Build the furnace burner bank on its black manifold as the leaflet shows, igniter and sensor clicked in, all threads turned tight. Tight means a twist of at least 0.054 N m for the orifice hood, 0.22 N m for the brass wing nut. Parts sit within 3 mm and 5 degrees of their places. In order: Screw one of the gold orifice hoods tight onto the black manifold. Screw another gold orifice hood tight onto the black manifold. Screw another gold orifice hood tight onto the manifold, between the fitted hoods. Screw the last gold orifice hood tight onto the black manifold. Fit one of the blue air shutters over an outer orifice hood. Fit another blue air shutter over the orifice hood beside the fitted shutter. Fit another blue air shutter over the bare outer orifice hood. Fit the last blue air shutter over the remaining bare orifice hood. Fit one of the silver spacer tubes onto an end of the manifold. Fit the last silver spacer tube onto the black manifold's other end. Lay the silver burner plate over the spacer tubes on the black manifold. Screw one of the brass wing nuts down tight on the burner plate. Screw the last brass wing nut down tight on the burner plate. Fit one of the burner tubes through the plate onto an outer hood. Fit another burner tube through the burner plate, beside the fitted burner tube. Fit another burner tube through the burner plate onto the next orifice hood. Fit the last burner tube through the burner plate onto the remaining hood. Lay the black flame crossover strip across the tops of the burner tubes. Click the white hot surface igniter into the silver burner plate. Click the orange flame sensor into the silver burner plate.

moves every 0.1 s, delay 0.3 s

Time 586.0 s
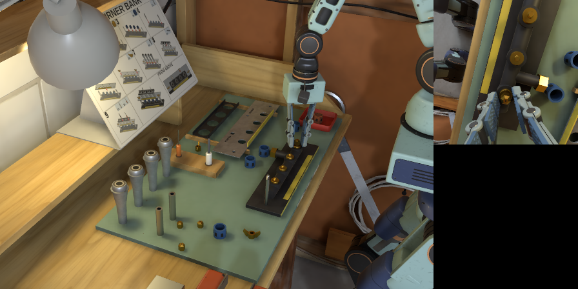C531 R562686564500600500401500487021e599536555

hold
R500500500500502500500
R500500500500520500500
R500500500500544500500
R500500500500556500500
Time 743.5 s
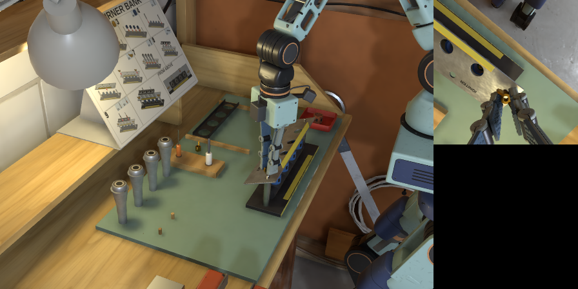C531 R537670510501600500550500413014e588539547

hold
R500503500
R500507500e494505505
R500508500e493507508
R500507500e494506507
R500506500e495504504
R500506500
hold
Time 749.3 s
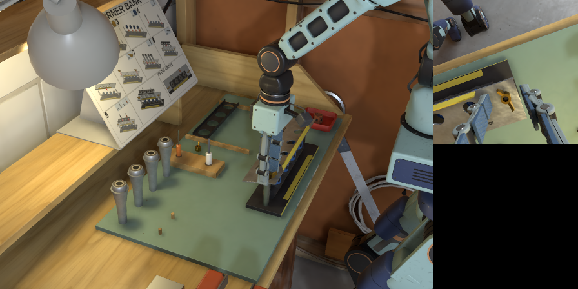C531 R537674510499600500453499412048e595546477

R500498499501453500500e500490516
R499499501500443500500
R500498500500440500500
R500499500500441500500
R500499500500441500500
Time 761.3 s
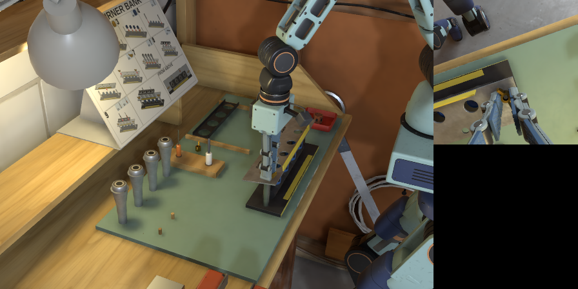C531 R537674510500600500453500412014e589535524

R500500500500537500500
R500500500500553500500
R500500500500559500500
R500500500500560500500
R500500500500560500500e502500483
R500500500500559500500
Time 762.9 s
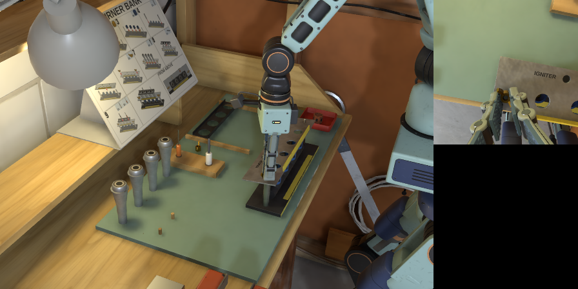C531 R537674510500600500508500600014e593535504

R500500500501559500500e502506477
R500499500501559500500
R500499501500559500500
R500499501500559500500e502510476
R500499501501560500500
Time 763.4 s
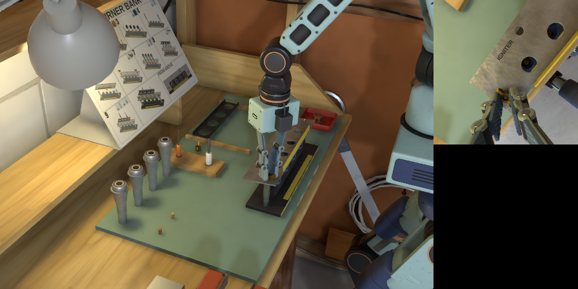C531 R537674510500600500593500537014e594538495

R500499500501559500500
R500499500501559500500
R500499500501560500500
R500499501500560500500
R500499501500560500500e501519473
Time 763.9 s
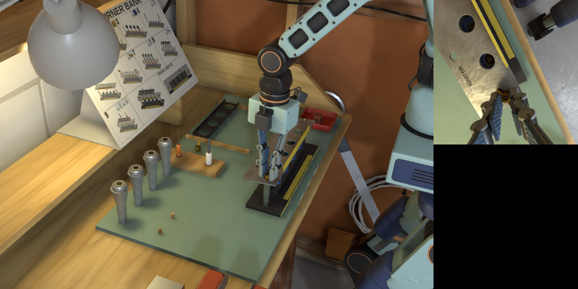C531 R537674510500600500574500433014e595543482

R500499500501560500500
R500499500501545500500
R500499500501522500500
hold
R500499500500500500500
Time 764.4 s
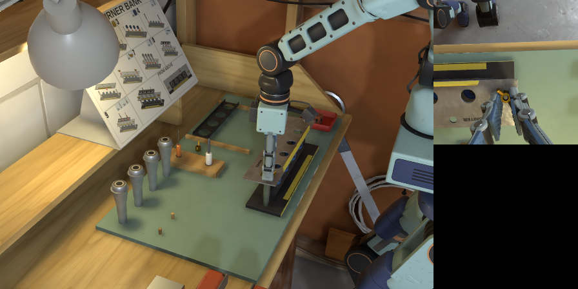C531 R537674510500600500471500404014e596552469

hold
hold
R500499500500500500534
hold
hold
hold
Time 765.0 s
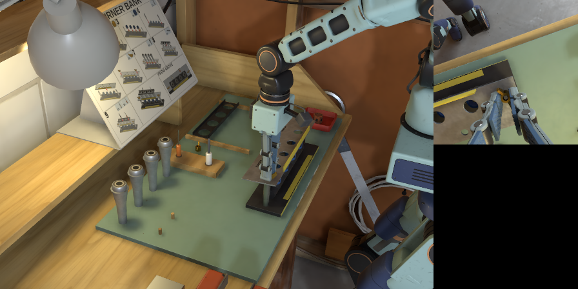C531 R537674510500600500453500412014e596554466

hold
hold
R500498500
R500495500
R500495500500486500500
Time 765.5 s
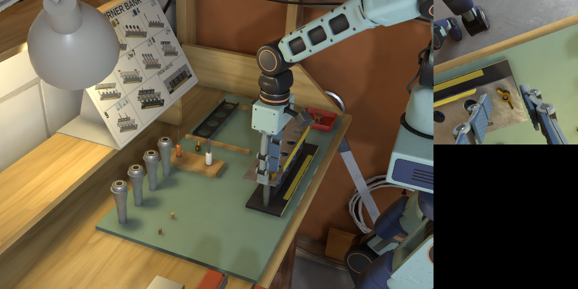C531 R537674510500600500453500412048e596554467

R500498500500463500500
R500500500500446500500
R500500500500441500500
R500500500500440500500e499485523
R500500500500441500500
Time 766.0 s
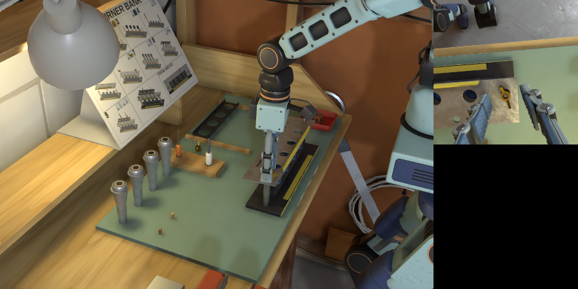C531 R537672510500600500487500401048e597551470

R500500500500441500500
R500500501500440500500
R500500500500441500500
R500500500500441500500
R500500500500440500500
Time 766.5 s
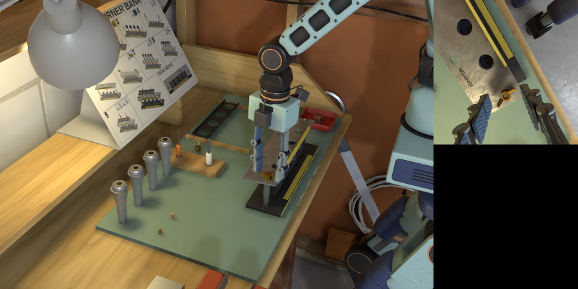C531 R537672510500600500584501446048e596542483

R500500500500441500500e498494518
R500500500500441500500
R500500500500442500500
R500499500500441499500
R500499500500440499500
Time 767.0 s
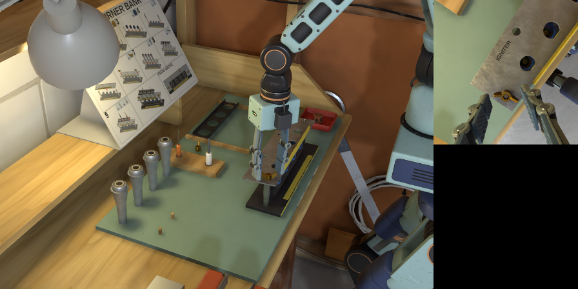C531 R537673510499600501585500552048e595537495

R500500500499441500500
R500500500499442500500
R500500500500442500500e499499512
R500500500500441500500
R501500500500441500500
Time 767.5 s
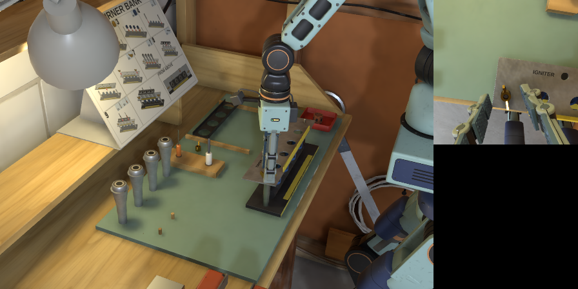C531 R537673510500600500490500600048e593535506

R500500501500440500500
R500500500500440500500
R499500499500441500500
R500500500500441500500
R500500500500442500500e498500510
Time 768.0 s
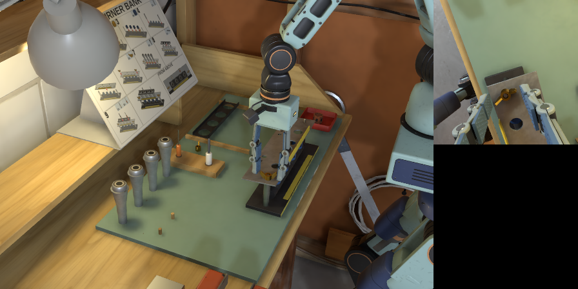C531 R537673510500600500406500534048e592534513

R500500500500441500500
R500500500500441500500
R500502501500454500500
R501505500500478500500
R501506499500495500460
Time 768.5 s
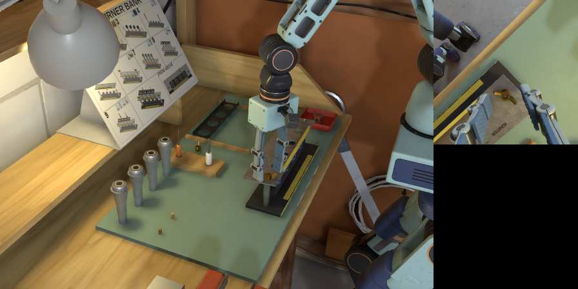C531 R537673510500600500429500430048e591534520

R500503500500500500460
R500500501500501500460
R500500500499501500464
R500500500
R500500500500500500500
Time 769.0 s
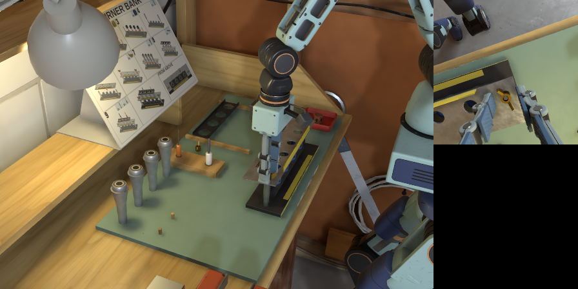C531 R537674510500600500453501412029e589535523

hold
hold
R500500500500513500500
R500500500500537500500
R500500500500553500500
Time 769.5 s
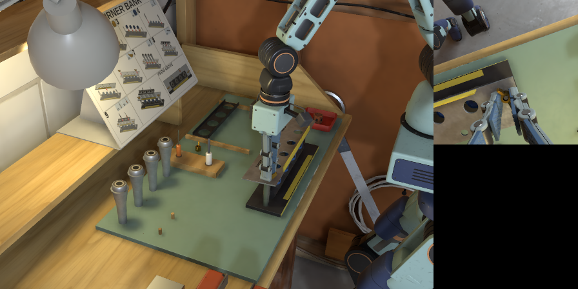C531 R537674510500600500453500412014e589535523

R500500500500558500500e502500483
R500500500500559500500
R500500500500559500500
R500500500500558500500
R500500500500559499500
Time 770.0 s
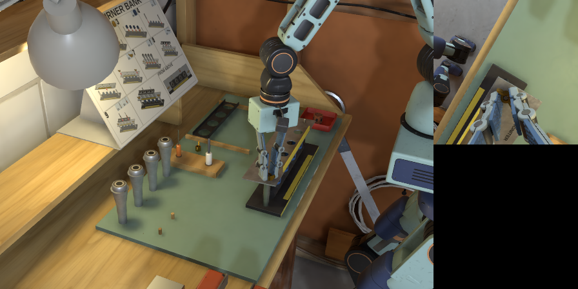C531 R537674510500600500404500472014e590534518

R500500500500558499500
R500500500500559500500e502502482
R500500500500558500500
R500500500500558500500
R500500500500558500500
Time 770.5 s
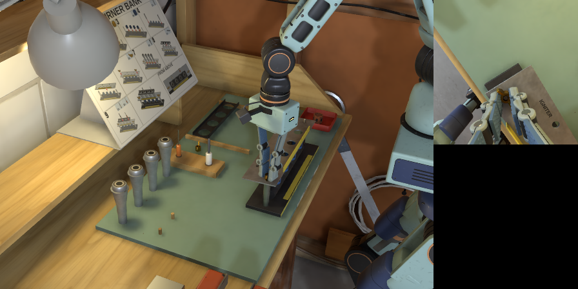C531 R537674510500600500432500574014e591535511

R500500500500559500500
R500500500500558500500e501504480
R500500500500559500500
R500500500500559500500
R500500500500559500500
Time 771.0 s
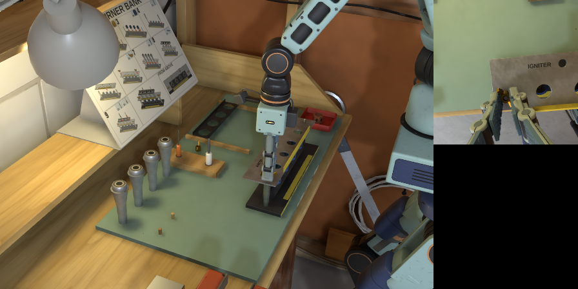C531 R537674510499600500535500594014e593536502

R500499500500557499500
R500499500500558499500e502510476
R500499500501559500500
R500499500501558500500
R500499500501559500500
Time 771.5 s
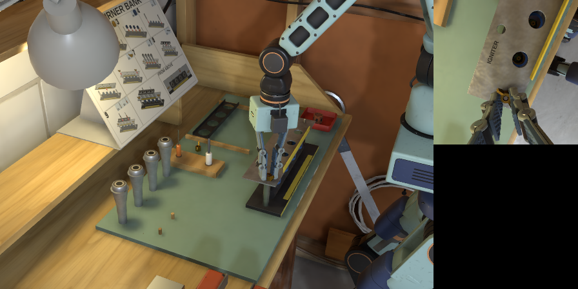C531 R537674510500600500599500511014e594539492

R500499500500558500500
R500499500500559500500e501516474
R500499500501559500500
R500499500501558500500
R500499500501559500500
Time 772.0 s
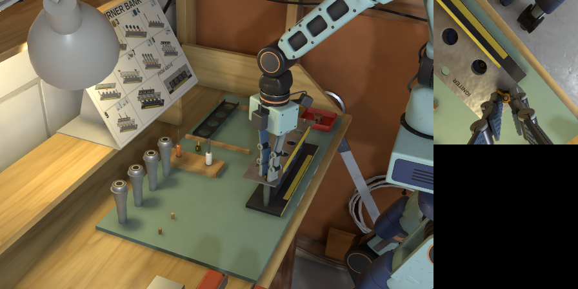C531 R537674510500600500554500416014e595545479

R500499500500546500500
R500499500500523500500
hold
hold
R500499500500503500533
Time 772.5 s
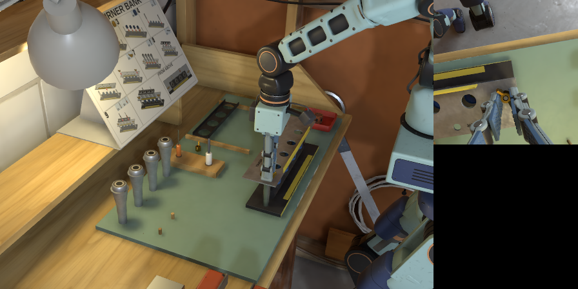C531 R537674510500600500465500406015e596554467

hold
hold
hold
hold
hold
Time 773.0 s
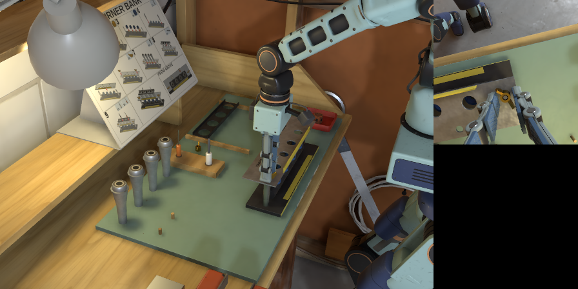C531 R537674509499600500462500407030e596554467

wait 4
R500501500
hold
hold
hold
R499488502500498500500
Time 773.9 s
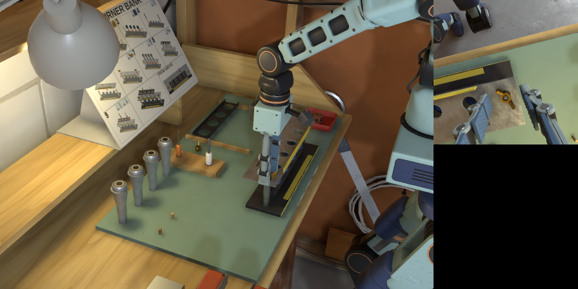C531 R537674510500600500462500408048e596554466

R496475506500496500480
R489470518500489500500e499490512
R481474531500480500500
R473487542500474499500
R470499547500470500500
R469506549500469500500
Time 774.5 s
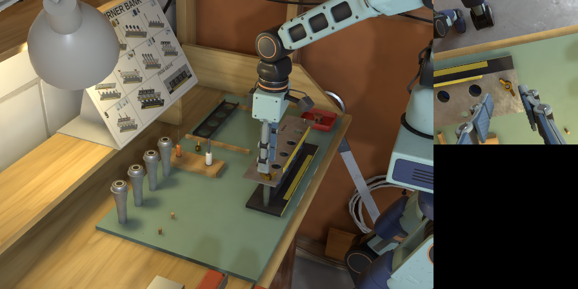C531 R535666513499600500470500405038e597551469

R470507548500469501500
R470508548500469501500
R470509548500469501500
R470509548501469501500e470517537
R470509547501470501500e473520537
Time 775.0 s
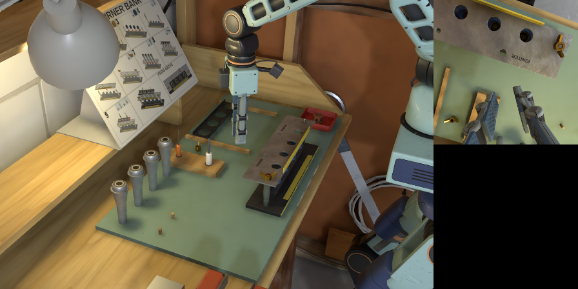C531 R519664537501600500523500403028e578552488

R471513545500471501500e475521540
R472519544500472501500e476524540
R478527535500477502500e479526533
R485533523500484502500
R491531512500491501500
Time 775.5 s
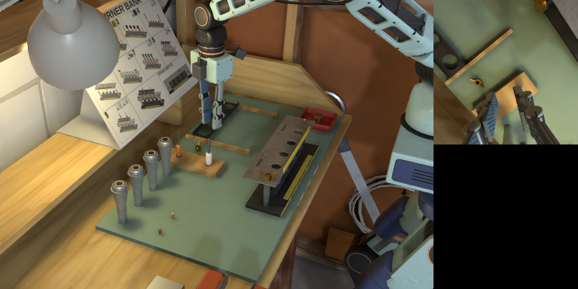C531 R502670563501600500572500431028e560562509

R496525505
R499514500
R500504500501500501500
hold
hold
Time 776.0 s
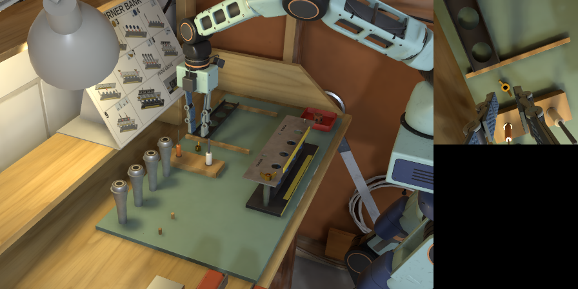C531 R494685574501600500588499453028e551575521

R500508500
R500517499
R500521500
R500520500
R500516500
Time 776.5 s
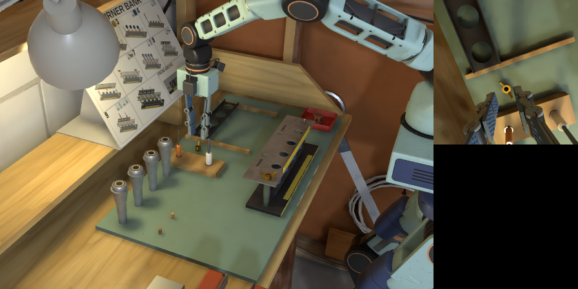C531 R494687575500600500588500453028e551575521

R500511499
R500505500
R500502500
hold
hold
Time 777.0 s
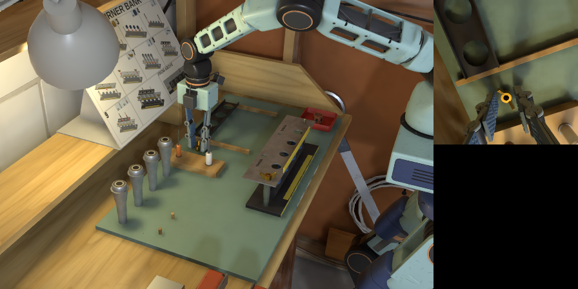C531 R494696574500600500588500453028e549580522

R500500500500500501472
hold
R500500500500500500500
hold
hold
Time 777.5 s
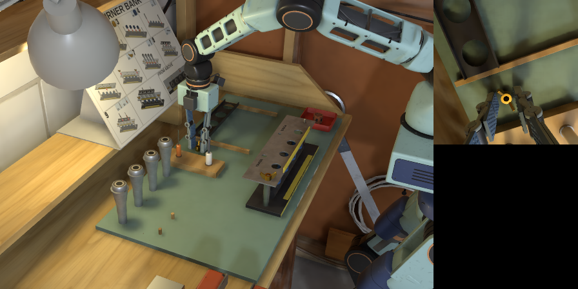C531 R494697574499600500588501453022e549580522

hold
R501498500
R501487500500498500500
R503475500500494500500
R510465500500480500500
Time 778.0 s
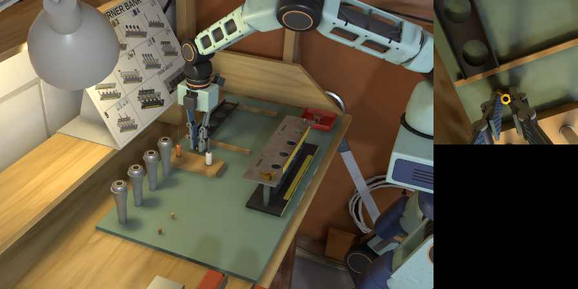C531 R494697574500600501588501453014e549580522

R518463500500465500500
R525472501500455499500e520466504
R528484501500449499500e519472508
R527493501500447499500
R528494501500447499500
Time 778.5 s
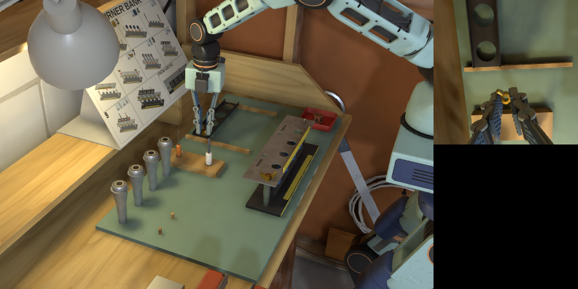C531 R500682575498600501599502489014e555568522

R528494500500447499500
R528494500500447499500
R528493501500446499500
R528493501499446499500
R528494501499447499500e522483513
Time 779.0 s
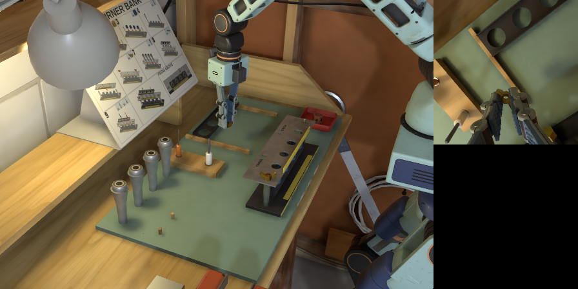C531 R515677575499600500563500577014e566553529

R528495501500446500500
R528494500500447500500
R528494500500447499500
R528494501500446499500
R527494501500447500500
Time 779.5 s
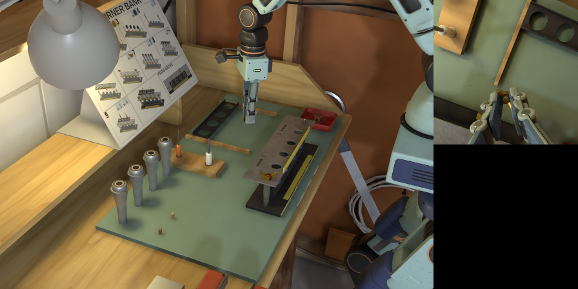C531 R531674576499600500468500595014e579543538

R528494500500447500500
R528494500500447499500
R528494500500447499500
R527494501499448499500
R527494501499447500500
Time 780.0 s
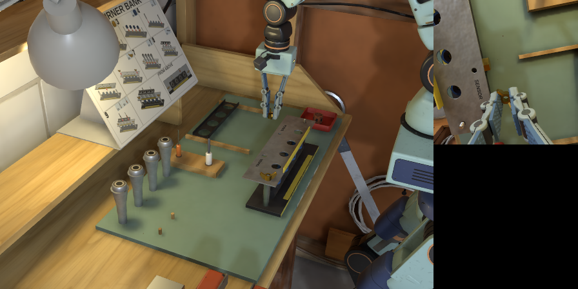C531 R546671577500600500403500523014e593535544

R526495501500449500500e521492498
R520497500500463500500
R512498500500476499500
R509500500500482499500e514499511
R509500500500484499500e521501520
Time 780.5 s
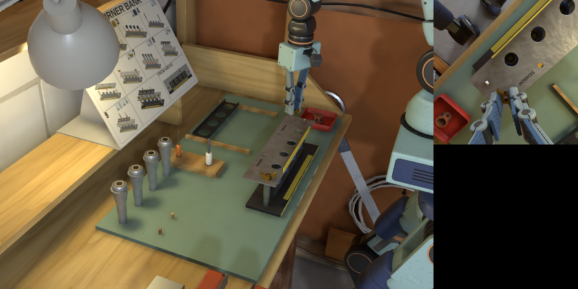C531 R561668578499600500425500434014e607531546

R509499501499485500500e525502522
R508500500499484500500e525504523
R509504500500483500500e524506526
R509507500500483500500e521508527
R505506500499489501500e513506518
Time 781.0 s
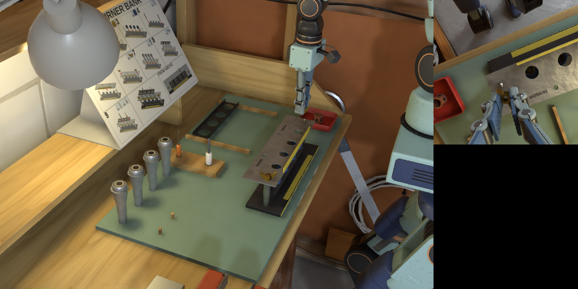C531 R566667578501600500451500413014e616530553

Re505503506
R500500500500500500500
hold
hold
hold
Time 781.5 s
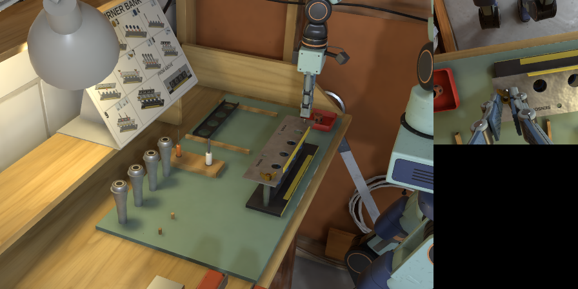C531 R568670578500600499469499405014e624533563

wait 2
R500504500
R500507500e499505510
R500508500e501506512
R500507500e501505510
R500506499e500505508
R500506499e500504508
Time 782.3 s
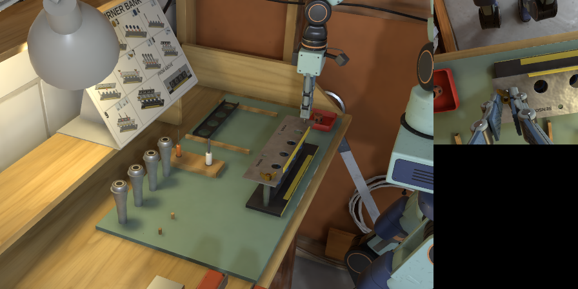C531 R568671578500600500469500405014e623534565

Re500503505
hold
hold
R500502500500524500500e499501501
R500502500500548500500
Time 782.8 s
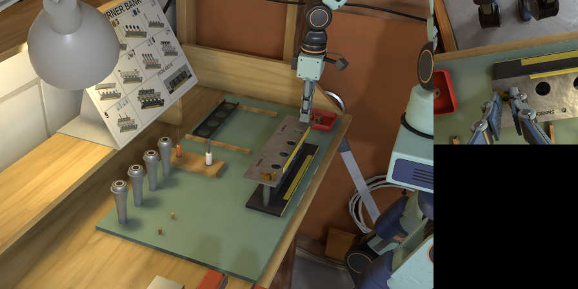C531 R569674578500600500469500405014e624536569

R500502500500557500500
R500502500500558500500
R500502500500558500500
R500502500500558500500
R500502500500557499500
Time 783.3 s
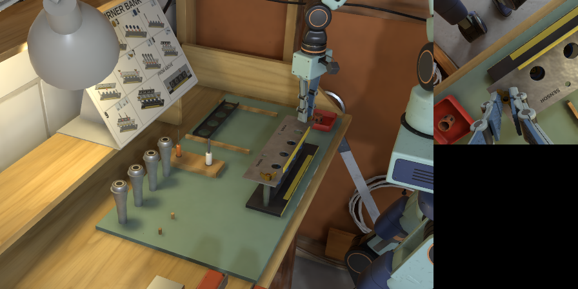C531 R568674578500600500423500436014e621535566

R500502500500558499500
R500502500500558500500
R500502500500558500500
R500502500500558500500
R500502500500558500500
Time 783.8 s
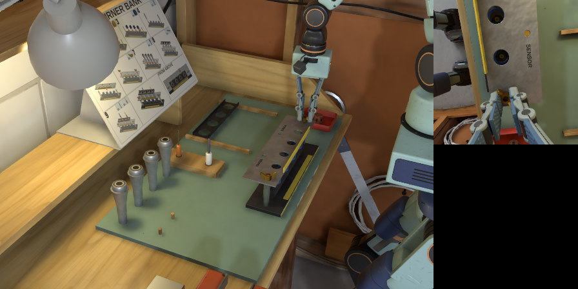C531 R568674578500600500407500538014e615532558

R500502500500558500500
R500502500500558500500
R500502500500558500500
R500502500500558500500
R500502500500558500500
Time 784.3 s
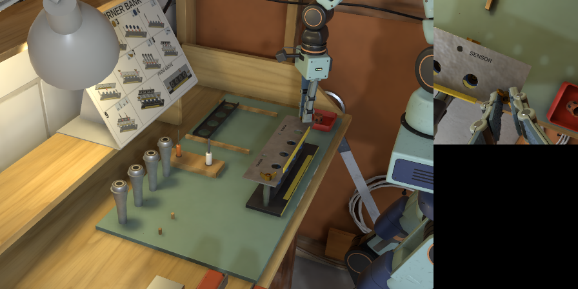C531 R568674578500600500489500599014e611531552

R500502500500559500500
R500502500500558500500
R500502500500557500500
R500501500500558500500
R500501500500558500500
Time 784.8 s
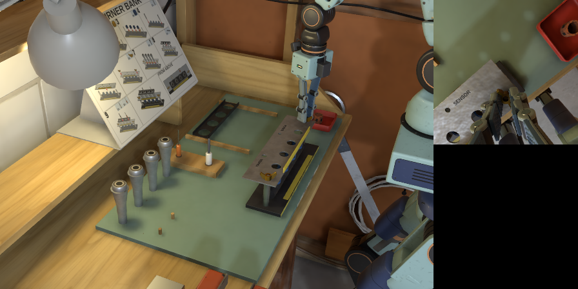C531 R568674578500600500583500556014e606531547

R500501500500558500500
R500501500500558500500
R500501500500558500500
R500501500500558500500
R500501500500558500500
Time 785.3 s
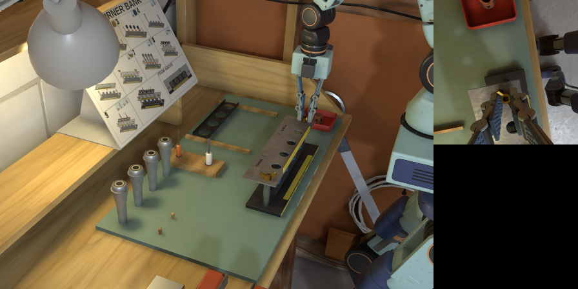C531 R568674578500600500589500455014e602531542

R500501500500557500500
R500501500500558500500
R500501500500559500500
R500501500500558500500
R500501499500555500500e482507483
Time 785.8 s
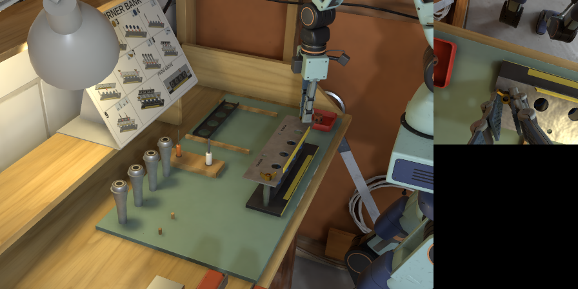C531 R568674578500600500503500400014e598532537

R500501499500546500500e477510477
R500501499500535499500e475513475
R500501500500531499500e473515474
R500501500500528499500e470519472
R500501500500517500500
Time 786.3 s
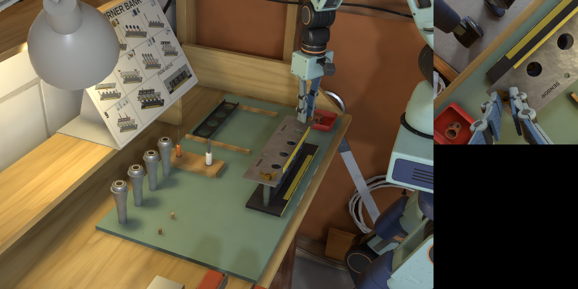C531 R568674578500600500417500444014e590534528

hold
hold
R500501500500500499534
hold
hold
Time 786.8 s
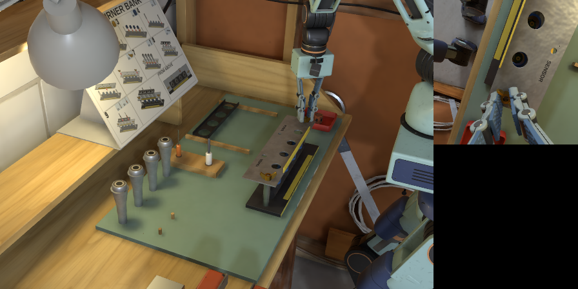C531 R568674578500600500402500479014e581540519

hold
hold
hold
R500500500500496501500e499501497
R500500500500477501500e500500498
